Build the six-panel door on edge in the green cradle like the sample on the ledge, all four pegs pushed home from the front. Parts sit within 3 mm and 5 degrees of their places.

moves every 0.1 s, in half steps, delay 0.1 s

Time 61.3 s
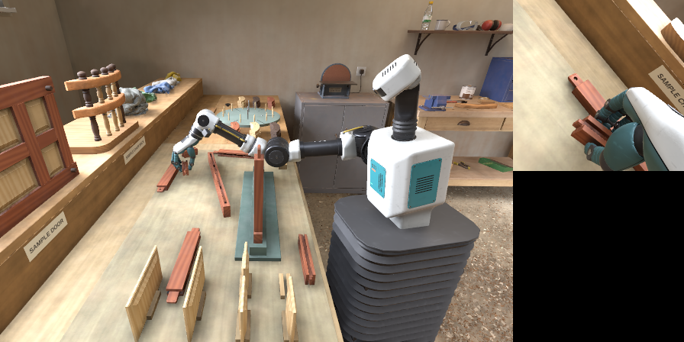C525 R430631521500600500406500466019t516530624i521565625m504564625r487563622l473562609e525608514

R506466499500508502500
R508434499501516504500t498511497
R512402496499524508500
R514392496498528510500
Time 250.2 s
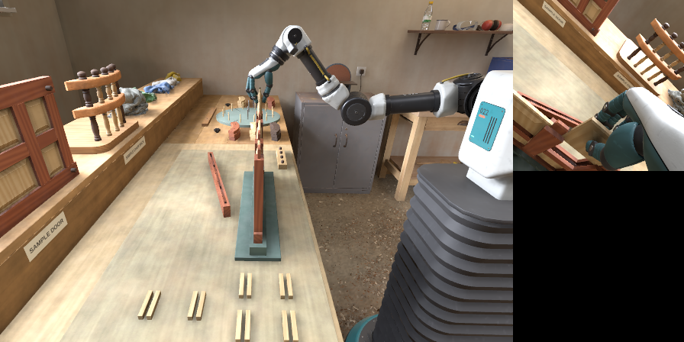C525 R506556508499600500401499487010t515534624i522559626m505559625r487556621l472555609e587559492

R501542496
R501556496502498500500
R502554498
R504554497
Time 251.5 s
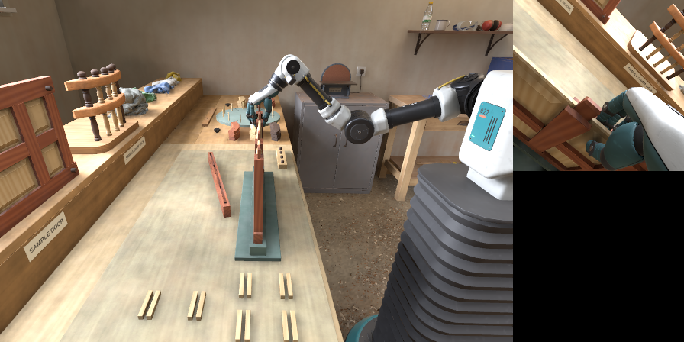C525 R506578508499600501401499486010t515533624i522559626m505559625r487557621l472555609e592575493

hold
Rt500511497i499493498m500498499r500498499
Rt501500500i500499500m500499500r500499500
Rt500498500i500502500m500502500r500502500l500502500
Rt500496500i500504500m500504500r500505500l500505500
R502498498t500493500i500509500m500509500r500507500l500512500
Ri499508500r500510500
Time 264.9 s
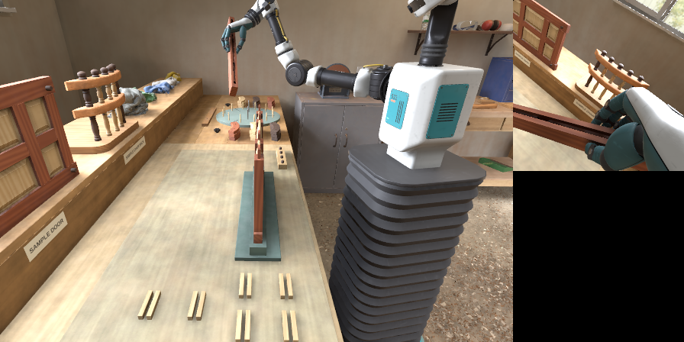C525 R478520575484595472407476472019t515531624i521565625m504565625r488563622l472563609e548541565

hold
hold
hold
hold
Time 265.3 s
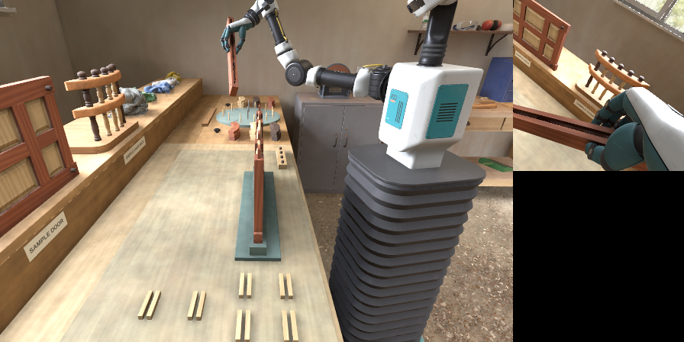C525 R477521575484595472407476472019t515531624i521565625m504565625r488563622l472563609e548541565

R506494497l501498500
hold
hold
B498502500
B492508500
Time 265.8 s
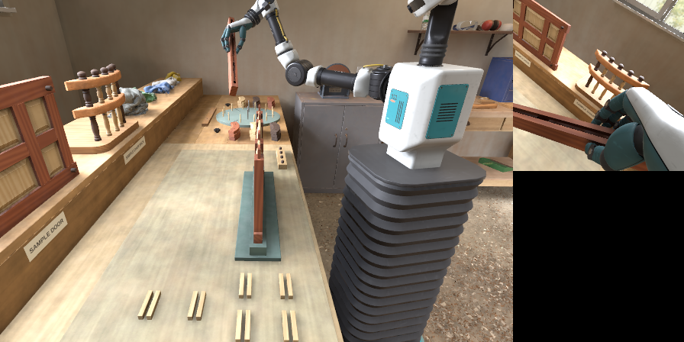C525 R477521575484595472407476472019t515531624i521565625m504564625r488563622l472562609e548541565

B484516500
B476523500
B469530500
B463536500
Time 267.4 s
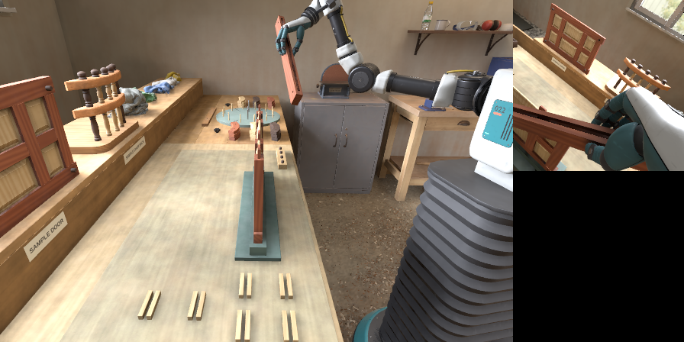C525 R532520541484595472407476472019t515531624i521565625m504564625r488563622l472562609e602540531

hold
hold
hold
R509492495
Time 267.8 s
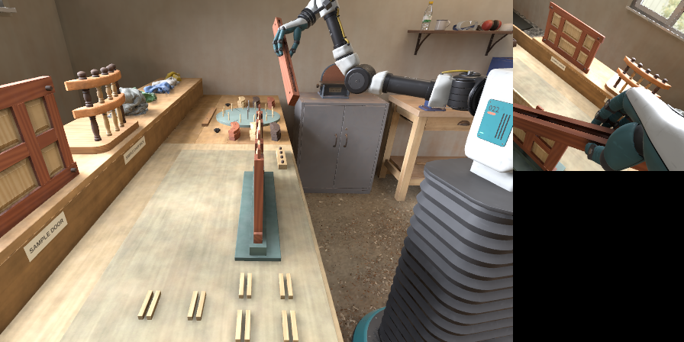C525 R530521541484595472407476472019t515531624i521565625m504564625r488563622l472562609e601541531

hold
hold
hold
R504498497502500500500
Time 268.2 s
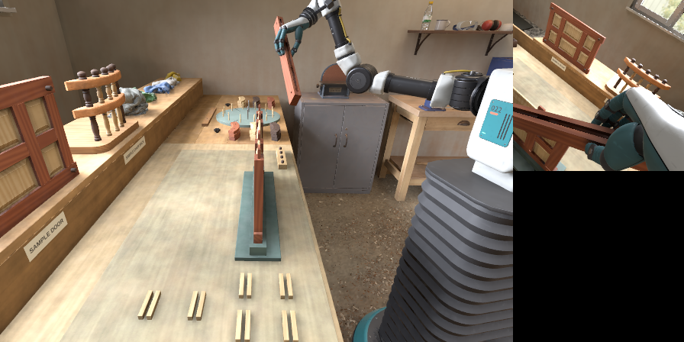C525 R531521541484595472407476472019t515531624i521565625m504564625r488563622l472562609e601541531

R499510490512502500500
R492528485522506499500
R485546478532508497500
R482556476538508496500
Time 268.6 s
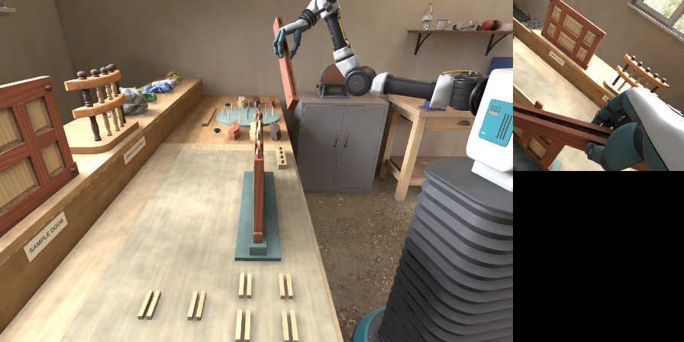C525 R530524540484597480406479472019t515531624i521565625m504564625r488563622l472562609e600544529

R484558474538508494500
R488558473538510494500i501490497r500497499l499499499
R496560472540510496500
R502562469540512496500
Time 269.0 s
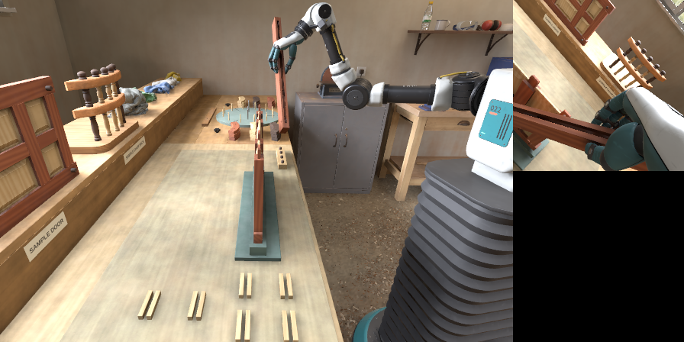C525 R525539536488599510404491475019t515531624i521565625m504564625r488563622l472562609e596558519

R505562467538512496500
R509564464538512498500
R515566463538512500500
R522572458538512500500
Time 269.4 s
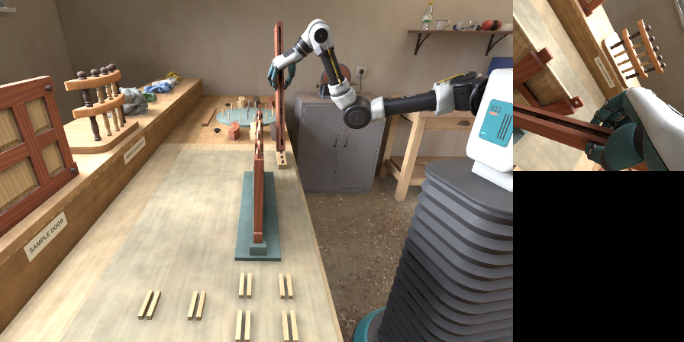C525 R526551531491594534402497480019t515531624i522565625m504564625r487563622l471562609e596570511

R530572457538512500500t498518494l501499500
R538578454538512500500
R540578454536512501500
R540578456532510499500
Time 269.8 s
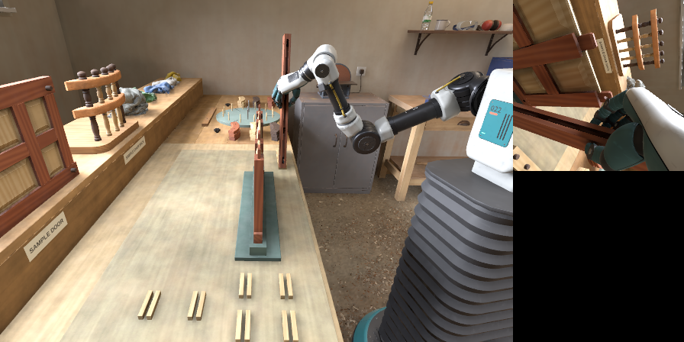C525 R531566524494581559401501488019t515531624i522565625m504564625r487563622l472562609e602589497

R530566471522506499500
R518550485512502498500
R508524497
hold
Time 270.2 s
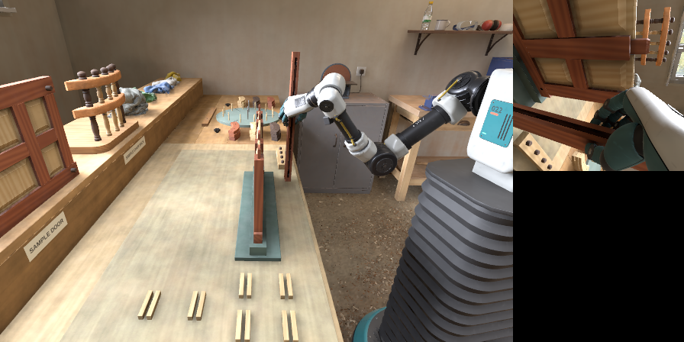C525 R537581518497570571400503493019t515531624i522565625m504564625r487563622l472562609e613603486

hold
hold
hold
hold
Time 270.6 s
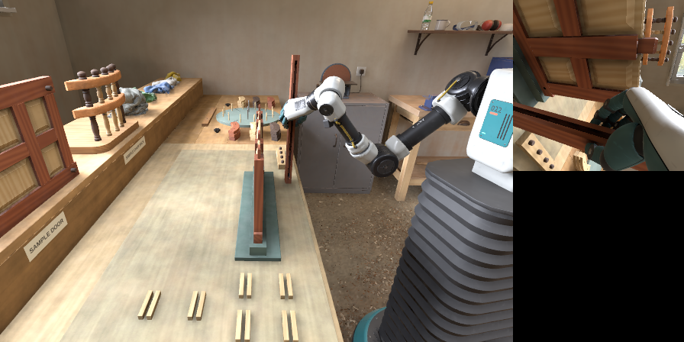C525 R537582519497570571400503493019t515531624i522565625m504564625r487563622l472562609e614603486

R502494498l502498500
R500494500
hold
hold
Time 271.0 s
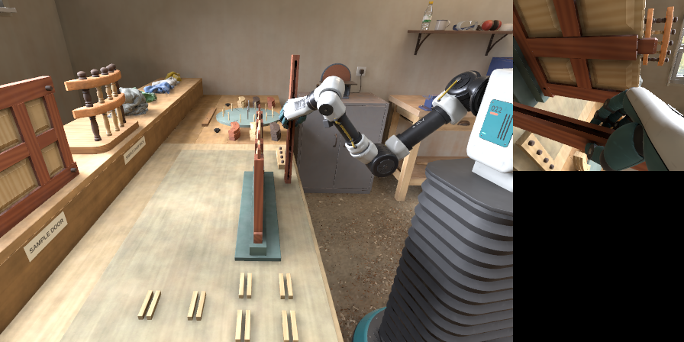C525 R537582519497570571400503493019t515531624i522565625m504564625r487563622l473562609e614603486

hold
R503496495508502499500
R503496493516504498500
R503498493
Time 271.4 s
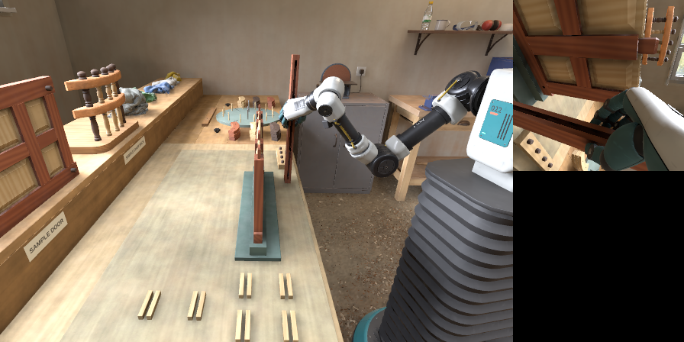C525 R537582519498568573400504494019t515531624i522565625m504564625r487563622l473562609e614603486

hold
hold
Rr500496498l499499499
R504494497
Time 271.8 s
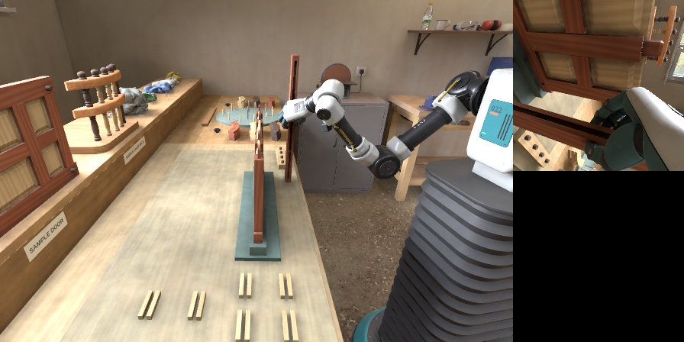C525 R537582518499565576400505495019t515531624i522565625m504564625r487563622l473562609e614604484

R504494497502500500500
Rr500498499
R504498497504500501500
R504504497
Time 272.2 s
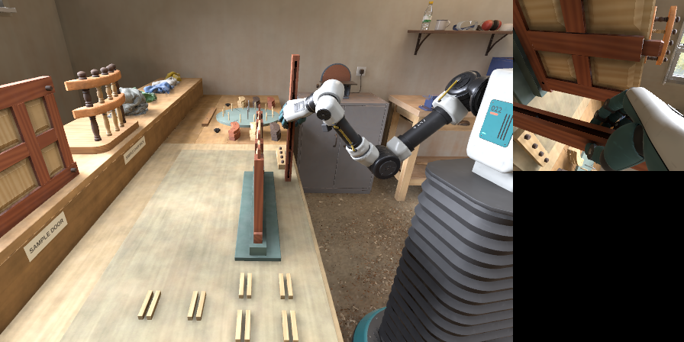C525 R537582518500565576400505495019t515531624i522565625m504564625r487563621l472562609e614604484

R504508497
R504506497500500500500
R504506497
R504506497
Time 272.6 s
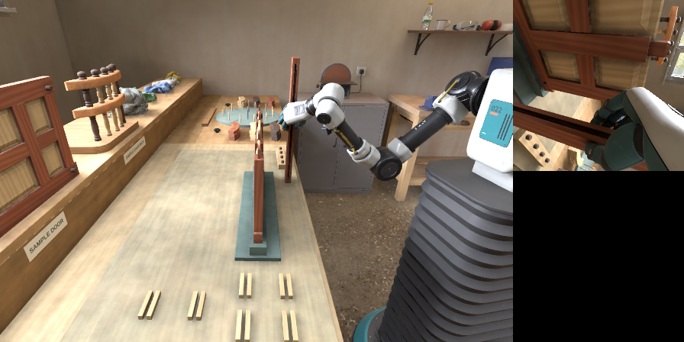C525 R537585518499564577400505495019t515531624i522565625m504564625r487563621l472562609e616605483

R504508497
R504494497
hold
hold
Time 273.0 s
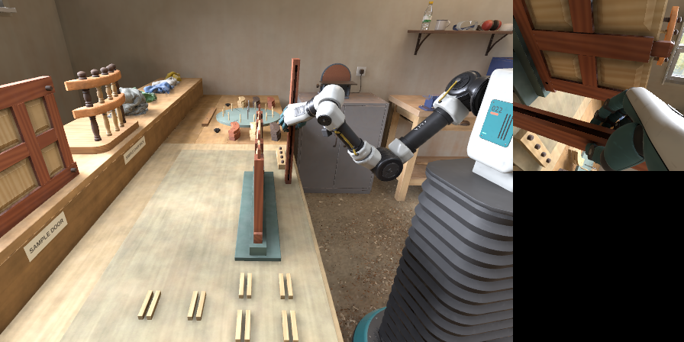C525 R537585518499564577400505495019t515530624i522565625m504564625r487563621l472562609e617606484

hold
hold
hold
R504496497t500516495i499491498m501497499r500498499l501499500
Rt500507498i499496499m500499499r500499500
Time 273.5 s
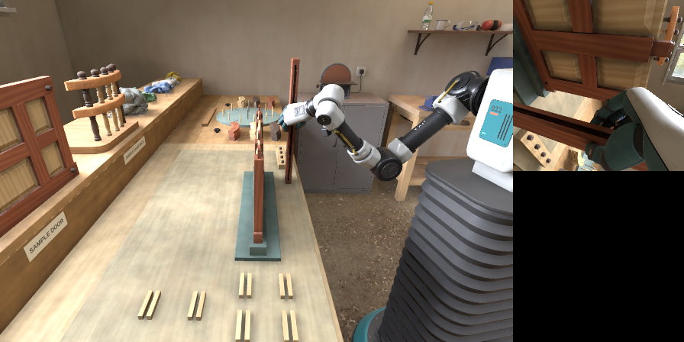C525 R537585518499564577400505495019t515530624i522565625m504564625r487563621l472562609e616606484

Rt500499500i500501500m500501500r500501500l500501500
Rt499497500i500502500m500503500r500503500l499503500
Rt499496500i501504500m500505500r500505500l500503500
Rt500490500i500510500m500509500r500510500l500511500
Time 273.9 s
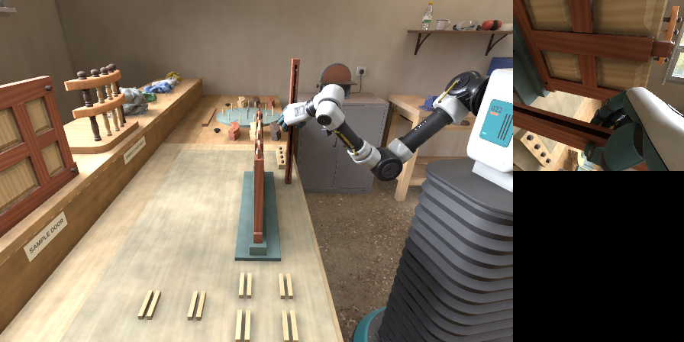C525 R537585518499564577400505495024t515528624i522567626m504566625r487565621l472564609e616606484

Ri499508500m500507500l500512500
Rt501494500i499505500
Rt500498500r501502500
hold
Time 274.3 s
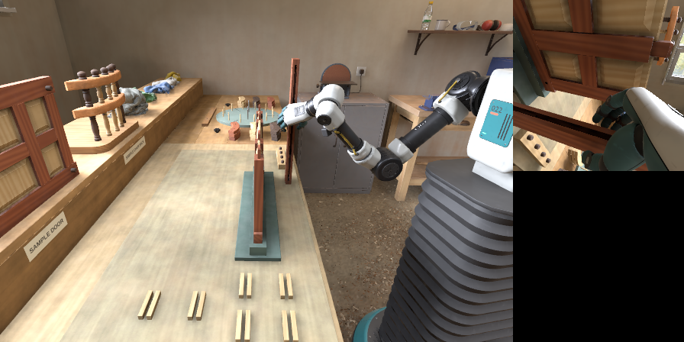C525 R537585518499564577400505495040t515519624i522575626m504574625r487574621l472576609e616606484

hold
R502482484
R503464465
R501452455496498503500
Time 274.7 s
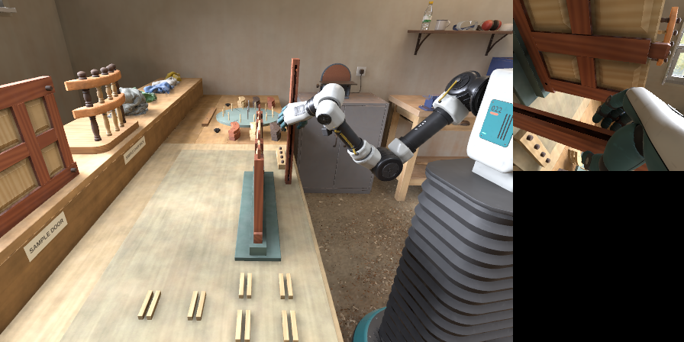C525 R537582515499564577400505495040t515519625i522575626m504574625r488574621l472576609e615604480

R498452458494496503500
R493452467487494508500
R486452476478490513500
R481452481470486517500
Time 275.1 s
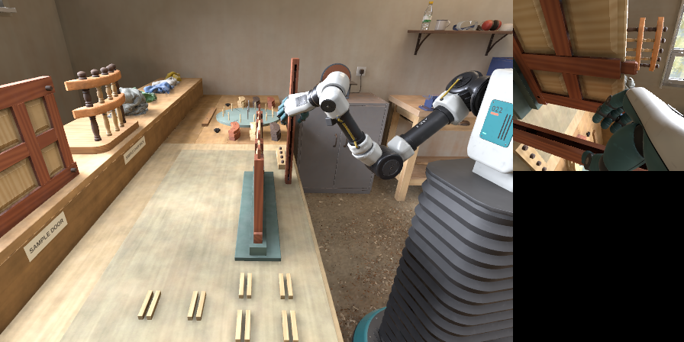C525 R536575508494569572400500492040t515519625i522575626m504574625r488574621l472576609e611600475

R479450483468484517500
R479446483468484517500
R478442485468484517500
R478440487468484515500
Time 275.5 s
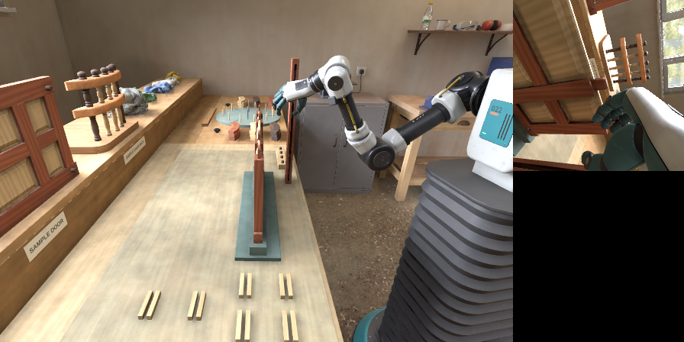C525 R530565505478581554403486483040t515519625i522575626m504574625r488574621l472576609e606594479

R478438487468484513500
R476438489467484509500
R476434491465484507500
R477438495464486503500
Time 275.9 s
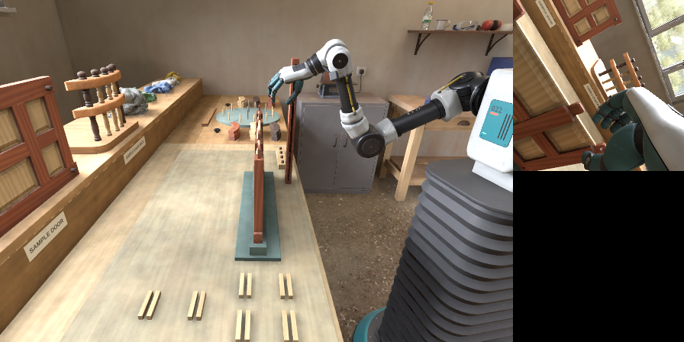C525 R524554502467589531406474476040t515519625i522575626m504574625r488574621l472576609e600586488

R476438500464488499500
R477444506463488495500
R480450513462490491500
R483462519464490491500
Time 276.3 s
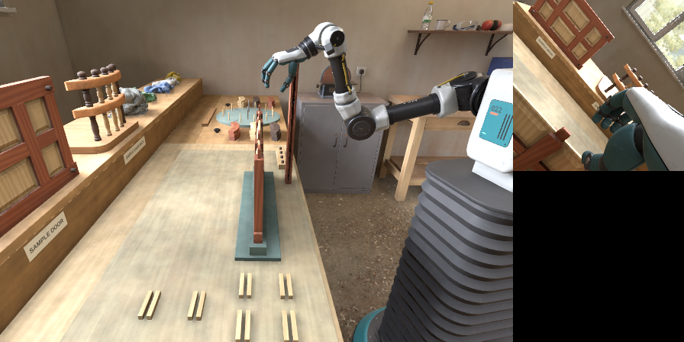C525 R518541502468595500408469476040t515519625i522575626m504574625r488574621l472576609e594571502

R485470522464490491500
R487480524462490491500
R490484526462492489500
R492490527464492489500
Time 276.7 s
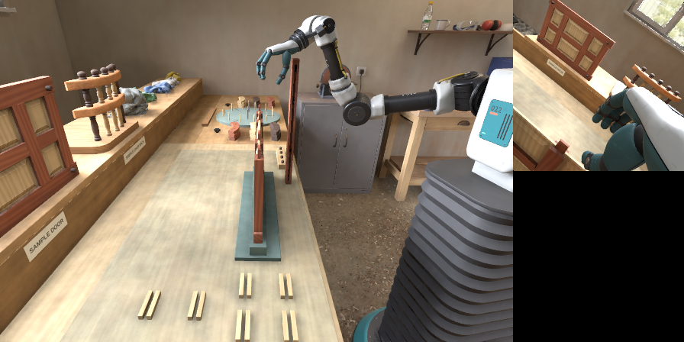C525 R515538506475594477407470478040t515519625i522575626m504574625r488574621l472576609e595564511

R496494529464492489500
R498498531464492491500
R503502534464494491500
R505506534464494491500
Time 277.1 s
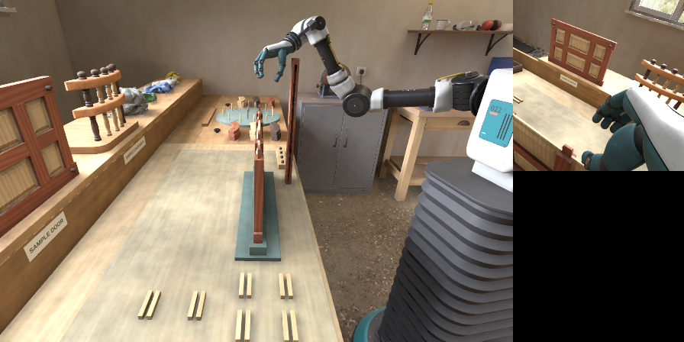C525 R514537511485586452406472480040t515519625i522575626m504574625r488574621l472576609e597559521

R507510535463494493500
R510514537463496493500
R514516538463498493500
R516516538461500496500
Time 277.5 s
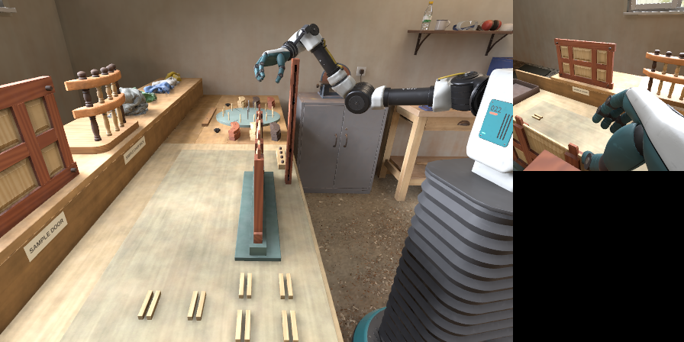C525 R516539518491571430405473484040t515519625i522575626m504574625r488574621l472576609e603558531

R516518538461500496500
R518520540461502498500
R520524539463504497500
R524528541463506495500
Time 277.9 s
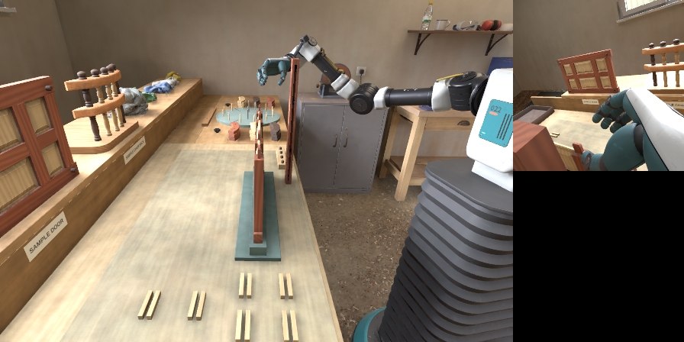C525 R519544527492547412404472494040t515519625i522575626m504574625r488574621l472576609e613562543

R526528539461506496500
R530532536463506493500
R533538531462504491500
R540546522464502489500
